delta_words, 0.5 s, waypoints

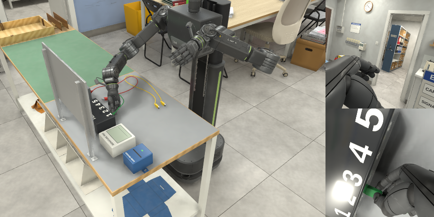R -243 865 1140, 26 23 -94, -12 97 20, 0, tips 16 45 98, 18 59 106, 1 52 107, -8 32 49, -18 31 46. L 40 513 1033, -86 46 -23, -8 32 95, 81, tips 13 10 103, 18 -89 104, 3 -89 105, -11 -90 102, -24 -88 86. Base. Camera 912, 0 60 80, 100 -1 0

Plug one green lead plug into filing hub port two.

R right 2 away 2 tipaway 0t505515490i499487498m502488495r500500500l500500500 L left 3 down 1 near 2 tipaway 0 B500500500
